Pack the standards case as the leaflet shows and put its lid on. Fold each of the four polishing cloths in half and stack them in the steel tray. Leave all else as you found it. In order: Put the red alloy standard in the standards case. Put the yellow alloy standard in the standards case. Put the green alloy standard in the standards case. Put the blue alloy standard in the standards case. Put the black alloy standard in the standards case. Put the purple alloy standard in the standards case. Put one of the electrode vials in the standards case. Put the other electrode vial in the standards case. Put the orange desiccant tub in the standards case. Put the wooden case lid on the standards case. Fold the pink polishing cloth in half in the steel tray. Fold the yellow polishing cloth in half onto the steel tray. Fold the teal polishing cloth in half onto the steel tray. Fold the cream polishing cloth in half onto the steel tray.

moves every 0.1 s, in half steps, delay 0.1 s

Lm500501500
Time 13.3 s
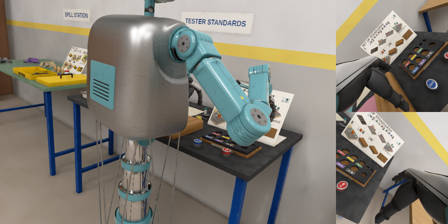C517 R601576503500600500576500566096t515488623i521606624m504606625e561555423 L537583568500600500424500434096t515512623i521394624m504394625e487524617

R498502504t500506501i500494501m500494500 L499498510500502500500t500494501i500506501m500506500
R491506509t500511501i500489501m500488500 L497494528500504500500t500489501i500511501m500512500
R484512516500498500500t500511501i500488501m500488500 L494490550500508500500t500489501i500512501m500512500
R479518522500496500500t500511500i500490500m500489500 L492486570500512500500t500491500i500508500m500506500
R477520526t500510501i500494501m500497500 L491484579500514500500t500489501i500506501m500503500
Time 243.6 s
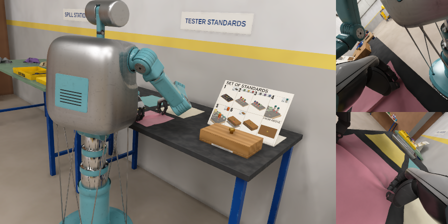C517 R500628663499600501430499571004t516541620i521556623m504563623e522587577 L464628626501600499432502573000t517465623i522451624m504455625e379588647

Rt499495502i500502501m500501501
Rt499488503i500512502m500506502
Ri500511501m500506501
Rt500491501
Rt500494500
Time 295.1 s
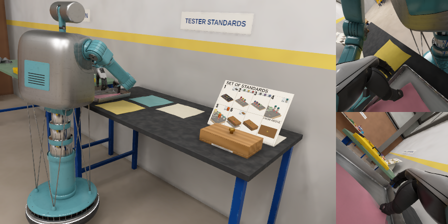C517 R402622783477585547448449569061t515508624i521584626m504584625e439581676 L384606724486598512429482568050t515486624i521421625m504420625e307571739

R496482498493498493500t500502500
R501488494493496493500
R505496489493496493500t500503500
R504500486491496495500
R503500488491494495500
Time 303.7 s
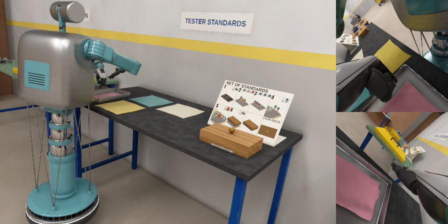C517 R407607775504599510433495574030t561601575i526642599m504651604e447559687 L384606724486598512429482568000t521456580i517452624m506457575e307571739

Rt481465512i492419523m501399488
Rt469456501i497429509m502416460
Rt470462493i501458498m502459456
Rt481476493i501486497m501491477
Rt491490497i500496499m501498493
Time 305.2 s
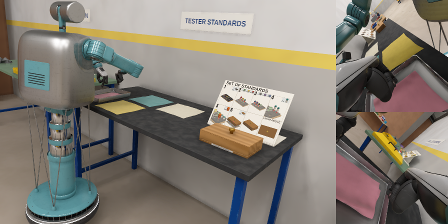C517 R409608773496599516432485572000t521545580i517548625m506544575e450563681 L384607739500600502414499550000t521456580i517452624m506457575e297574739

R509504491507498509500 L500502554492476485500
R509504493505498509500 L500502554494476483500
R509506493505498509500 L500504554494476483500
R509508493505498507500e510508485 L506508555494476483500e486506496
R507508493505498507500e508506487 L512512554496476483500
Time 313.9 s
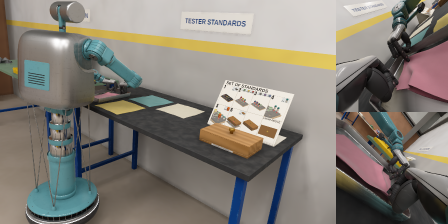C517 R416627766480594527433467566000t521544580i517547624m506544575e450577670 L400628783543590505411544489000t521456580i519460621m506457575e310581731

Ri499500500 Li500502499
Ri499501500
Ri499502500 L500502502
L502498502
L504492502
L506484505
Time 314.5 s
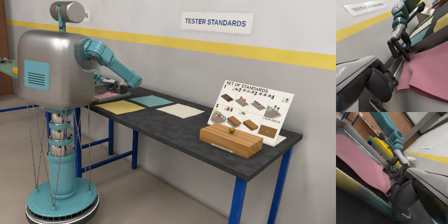C517 R416627767480594527433467566000t521544580i518546624m506544575e450577670 L400628783543590505411543489000t521456580i519461620m506457575e310581731

L506478505i499495503
Ri499503501 L504478502i498492504
L502480502i499492503
Ri499503501 L502482502
R500498500i499504501 L502486502
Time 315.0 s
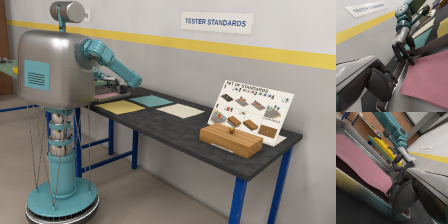C517 R416627767480594527433467566000t521544580i517547624m506544575e450577670 L401622784543590505411543489000t521456580i518454624m506457575e309580732

R500492500 L502490500
R500482500i499502501 L502494500i499498501
R498474500i500502501
R498472500i500501500e516482502
R500470502i500499500
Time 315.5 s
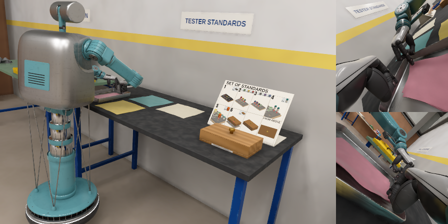C517 R416623766480594527433467566000t521544580i517549625m506544575e451576670 L402620784543590505411543489000t521456580i517453624m506457575e309579733

R500474502 Li500499500
R500484500
R500492498
hold
hold
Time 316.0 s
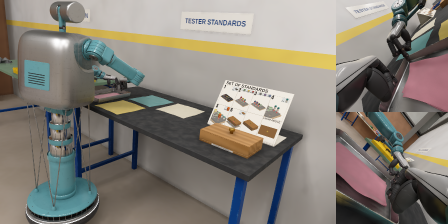C517 R416618767480594527433467566000t521544580i517548625m506544575e454573670 L402620784543590505411543489000t521456580i517452624m506457575e309579733

hold
R502494498 L491484495
R504486496 L481468490
R507476495 L472458477502504502500
R507472493 L468454462502508504500
R509472489498498498500 L466460448499514510500e444496512
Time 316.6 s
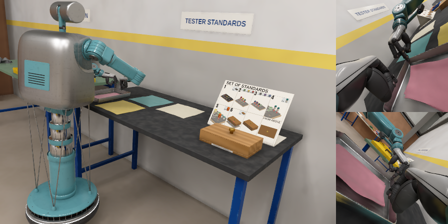C517 R417616766480594527433467566000t521544580i517548625m506544575e455571669 L398615782543590505410543490000t521456580i517452624m506457575e302581733

R510476485496498498500 L469470436498520514500
R510480483494500497500 L472478430500524514500
R510484481494500495500 L472482426500526514500
R508484479494498495500 L472484424500526516500
R509486477493498495500 L472482424500526516500
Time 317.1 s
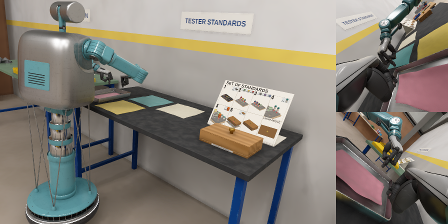C517 R420609762483595524432471567000t521544580i517548625m506544575e460567666 L390607764532595500406532507000t521456580i517452624m506457575e290580735

R511488475491498495500 L478484425500528516500
R509490473491498493500 L485486424500526514500
R509492473491498493500 L495490421502526514500
R509492473491498493500 L503494418503524512500
R509492473491498493500 L512498415503524510500
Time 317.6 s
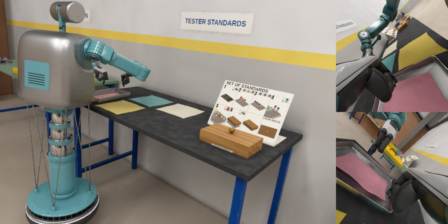C517 R422606754488598517429480568000t521544580i517548625m506544575e463563663 L384603743518598496406519529000t521456580i517452624m506457575e287578737

R509492473491498493500 L516500415503524508500
R509492471491498493500 L518500415503524508500
R509494471491498493500 L518498415505524509500
R507494473491498493500 L518498415505524509500
R509492473491498493500 L516500415503522508500
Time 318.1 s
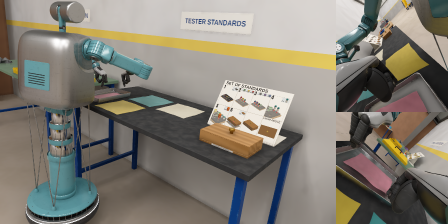C517 R425604746494600508427490568000t521544580i517548625m506544575e467560660 L388603720509600497414509550000t521456580i517452624m506457575e296578736

R507492475491498495500 L515500423503520508500
R506494479493498495500 L513500435503518506500
R506496485494498495500 L510500451501514506500
R503498490496498498500 L506500466502510504500
R501498494 L504500482
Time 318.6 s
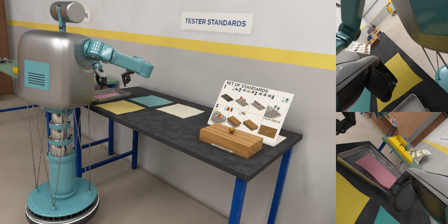C517 R427603740500600501426499567000t521544580i517548625m506544575e469557658 L391603701501600499424501565000t521456580i517452624m506457575e308578734

R500500498498500500500
L500500500
hold
Li500502500
Lt500499508i499493502m500500504
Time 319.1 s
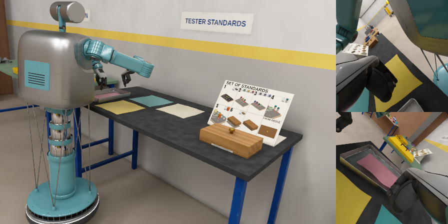C517 R427603739500600500425500566000t521544580i517548625m506544575e469557658 L392603699500600500425501566000t521456580i517452624m506457575e310578733

Lt498508529i499474505m499499520
Lt496532543i501458504m498478542
Lt495551535i501455499m498445545
Lt496546516i503471497m499446530
Lt498529501i504480496m500462509
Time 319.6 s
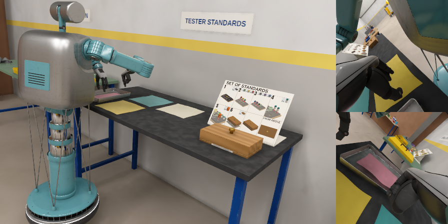C517 R427603739500600500425500566000t521544580i517548625m506544575e469557658 L392603699500600500425501566061t516492625i517408628m504424623e310578733

Lt499513497m500481499
Li502494498m500490499
hold
Lt500501500
hold
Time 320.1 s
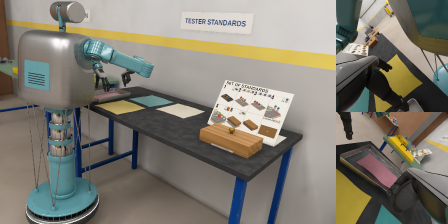C517 R427603739500600500425500566000t521544580i517548625m506544575e469557658 L392603699500600500425501566096t515512623i521397625m504394625e310578733

hold
Ri500501500
Rt499500510i499510503m500500505
Rt498490531i499530504m499504522
Rt495464543i502546502m498526543
Rt495446532i504544498m498551545
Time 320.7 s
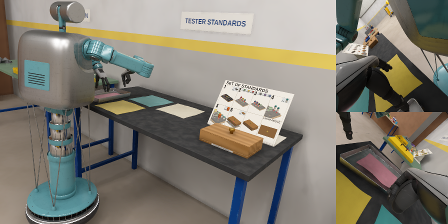C517 R427603739500600500425500566000t520544592i516559627m506543582e469557658 L392603699500600500425501566096t515512623i521397625m504394625e310578733

Rt496453513i505529496m499558527
Rt499474500i503516496m500535508
Rt500490498m500519500
Rm500507499
hold
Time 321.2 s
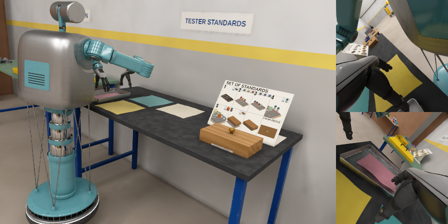C517 R427603739500600500425500566096t516489623i521601626m504602626e469557658 L392603699500600500425501566096t515512623i521397625m504394625e310578733

R502500498t500503501i500498500m500497499 L500500498t500497501i500502500m500504500
R505502493t500509501i500492500m500490500 L505502493t500491501i500508500m500509500
R510504485t499514501i500490500m500487500 L512506485t500489501i500510500m500512500
R517508474t499513500m500487500 L519510478t500489500m500512500
R520512468t499511500i500492499m500488500 L524510470t500488500i500508499m500512500
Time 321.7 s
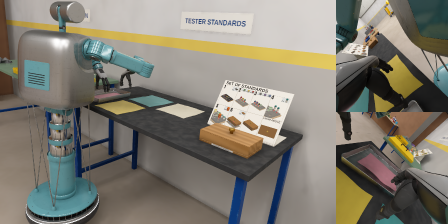C517 R429603738500600500425500566084t516497625i521594626m504597625e469557656 L393603698500600500425501566086t515504624i521406626m504402625e311578733

R522512466t500512500i500489500m500488500 L526510469t500487500i500511500m500512500
R522512464t500507500i500489500m500489500 L526512469t500487500i500511500m500512500
R522512464t500505500i500495500m500495500 L526512469t500496500i500502500m500501500
R522512466t500504500i500496500m500496500e512486465 L526512469t501488499i500507499m500504499
R522512468 L525512471t500497500i500503500m500503500e525490495
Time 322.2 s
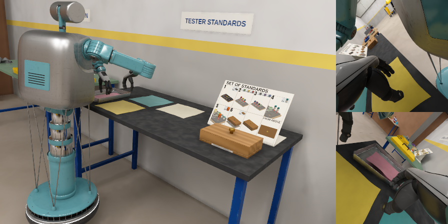C517 R434606728500600500425500566055t515511624i521581626m504580625e472556646 L400606690500600500425500566054t515488624i521418626m504418625e318579728

R522514468t500499500i501500500m500500501 L525514473t500494500i500505500m500504500e524478505
R520518468t501506500i500495500m500497500 L521518472t501486498i500511499m500508499e522478504
R519522472t500502500i500499500m500499500 L519522474t500502500i501500500m500501500e520482502
R517526476t500507499i500495499m500497499 L519526476i500497500e518484500
R517530478t500499500i500501500m500501500 L517528478t499509501e516488498
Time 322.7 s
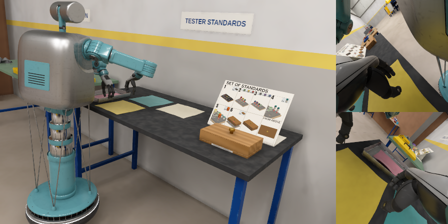C517 R440611720500600500425500566046t515516625i521577626m504578625e474553637 L406611682500600500425500566035t516476623i521428625m504424624e325575728

R516532480 L514532481e513498491
R514534481 L514534483
R510536487t500499500 L510536487
R507538491 L507536491
R504536496 L502534496
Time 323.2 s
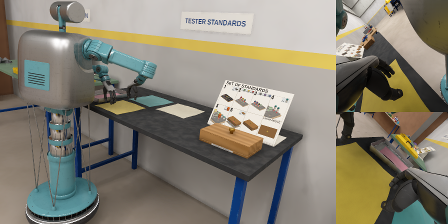C517 R444620715500600500425500566048t515515624i521578626m504578625e474554633 L410620677500600500425500566048t515485624i521422625m504422625e329575725

R502530498 L502530498
R500522500 L500524500
R500516500 L500516498
R500508500 L500508500
hold
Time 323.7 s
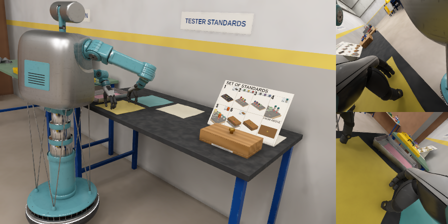C517 R444627714500600500425500566048t515515624i521578626m504578625e473557634 L410627676500600500425501566048t515485624i521422625m504422625e328578723

hold
R498502498 L500502500
R498504498 L500504500
R498506498 L500504500
R498506498 L500504500
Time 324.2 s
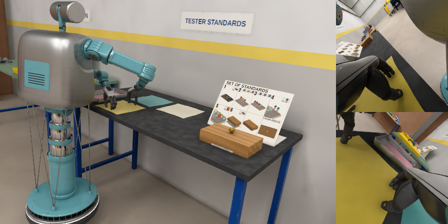C517 R444628714500600500425500566048t515515624i521578626m504578625e473557633 L410628676500600500425501566048t515485624i521422625m504422625e328579722

R498504498
hold
hold
Rt500506500i500494500m500495500 Lt500494500i500505500m500505500
Rt500511500i500488500m500489500 Lt500488500i500511500m500511500
Rt500512500i500488500m500488500 Lt500487500i500512500m500512500
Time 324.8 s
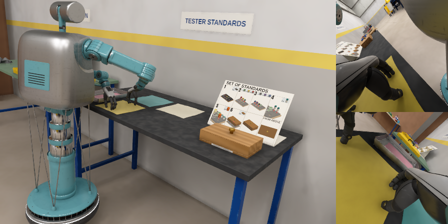C517 R444628714500600500425500567043t515518624i521575626m504577625e473558633 L410628676500600500425501566044t515483624i521424625m504424625e328579722

Rt500505499i500496499m500498499 Lt500495500i500503500m500501500
Rt501515496i500490497m500495498 Lt501486497i500509498m500504499
Rt502523492i499485495m501491497 Lt502477493i500515496m500507498
Rt502524492i499484495 Lt502475491i500517495m500510497
Rt501515495 Lm500508498
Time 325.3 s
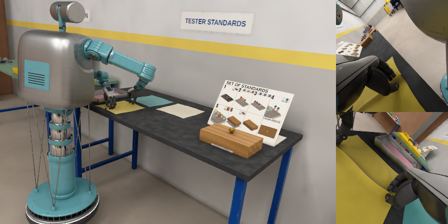C517 R444628714500600500425500566005t516541620i520557622m504565623e473558633 L410628676500600500425501566006t516460621i521441623m504436624e328579722

Rt501508498i500494499m500496500 Lt501494498i500505499
Rt500504499i500495499m500498500 Lt500500501i500502500m500500501
Rt500500501i500497500m500500501 Lt500503502i500500501
Rt499498501i500498500 Lt499504502m500499501
Rt499496502i501500501m500501501 Lt499505502i500499501m500500501
Rt499495502 Lt499505502i500498501
Rt500495502i500502501 Lt499511503i500494502m500496502
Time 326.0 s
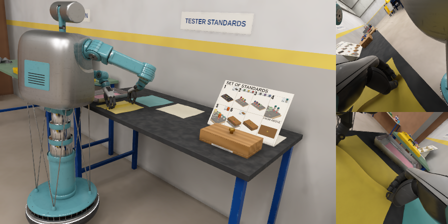C517 R444628714500600500425500566003t516541621i520556624m505561624e473558633 L410628676500600500425501566004t516460622i521442624m504440624e328579722

Rt500491502i500507501m499503501 Lt500510502i500493501m500495501
Rt500491502i500508501m499504501
Li500495500
Rt499494501i500505501m500503501 L500500500t500502500
Lt500502500i500498501
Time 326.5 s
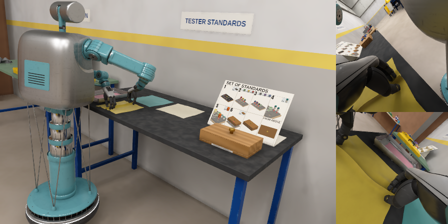C517 R444628714500600500425500566017t515531624i521563625m504564625e473558633 L410628676500600500425501566021t515471624i521435625m504435625e328579722

Rt499495501i500503501
Rm500502501 Lt500501500i500501500
Rt500497500
hold
Rt500503500i500497500m500498500 Lt500498500i500503500m500503500
Rt500505500i500494500m500495500 Lt500496500i500505500m500505500
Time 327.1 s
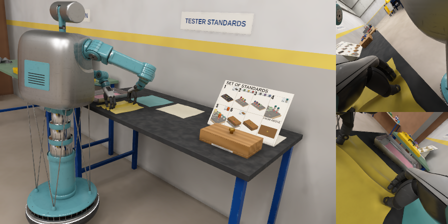C517 R444628714500600500425500566024t515527624i521566626m504566625e473558633 L410628676500600500425501566022t515472624i521434625m504435625e328579722

Ri500494500 Lm500505500
Rt500506500i500493500m500494500 L502500498t500496500i500506500m500505500
Rt500505500i500492499m500494500 Lt500496500i500505500m500505500
Rt500505500i500491499m500494500 Li500506500m500505500
Rt500505500i500497499m500494500 Lt500496500i500506500m500505500
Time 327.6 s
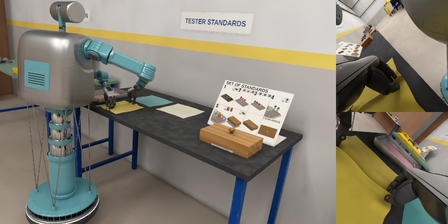C517 R444628714500600500425500566009t515535625i521559626m504558626e473558633 L411628676500600500425501566010t515466624i521441626m504443625e328579722

Rt500505500m500494500 Li500507500m500505500
Rt500505499m500494499 Lt500496500i500507499m500506500
Rt500506499m500493499 Lt500496500i500508498m500506499
Rt500507500m500498499 L500502502t500495500i500507498m500506499
Lt500494500
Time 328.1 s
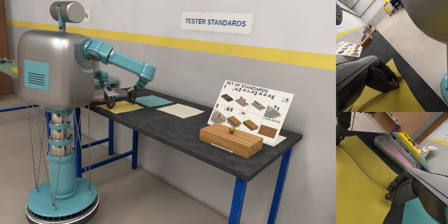C517 R444628714500600500425500566001t515538625i521558626m504552626e473558633 L411628676501600500425501566000t515464625i522449626m504449626e328579722

Rt501508497i500494498m501496498 Lt500492497i499505498
Rt502517493i499487496m501491497 Lt502481493i498512495m501508496
Rt503526488i499481493m501487495 Lt503471488i497518492m501512494
Rt503528486i499482492m501488494 Lt503470487i497519491
Rt503529487 L500502500
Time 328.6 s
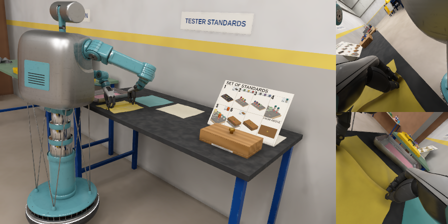C517 R444628714500600500425500566000t515539625i522555625m504551626e473558633 L410628676501600500425501566000t515463625i522451625m502451626e328579722

Rm501488494
hold
Ri495486494 Lt503470487
hold
hold
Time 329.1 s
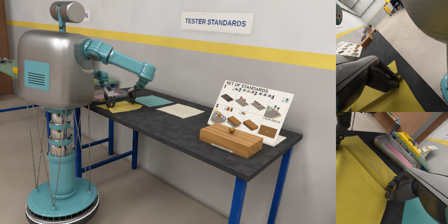C517 R444628714500600500425500566000t517541625i525553625m502548625e473557633 L411628676500600500425501566000t515463625i522451625m502452626e328579722

Ri495485493
Rt502528487
hold
Ri501483493
hold
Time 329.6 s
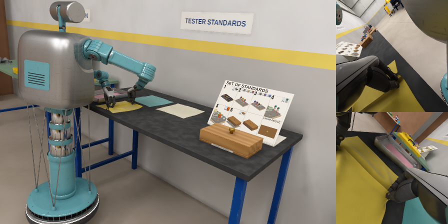C517 R444628714501600500425500566000t515541625i516555625m502548625e473557633 L410628676501600500425501566000t515463625i522451625m502452626e328579722

hold
R502498500 L500496500
R502490500 L500488500
R502478500 L500476500
R500466502 L500468500
R500460502 L500464500
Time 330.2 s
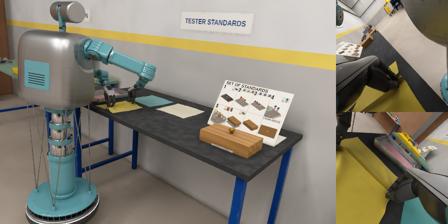C517 R444626713500600499425500566000t516541625i517554625m502547625e474556633 L411625676500600500425501566000t515463625i522451625m502452626e328578723

R500460502 L500460498
R500462500 L500460498
R500462500 L500462500
R500462502 L500462500e509476513
R502462500 L500462500e510462521
